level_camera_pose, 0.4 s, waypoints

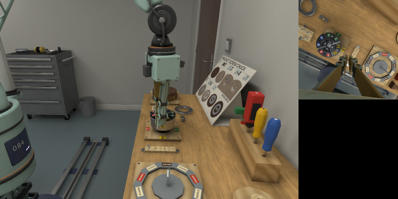R 42 328 611, 1 100 -1, 29 -1 -96, 6. Camera 432, 0 38 93, 100 0 0
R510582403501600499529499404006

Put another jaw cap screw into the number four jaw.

R512571420500600500579500438000
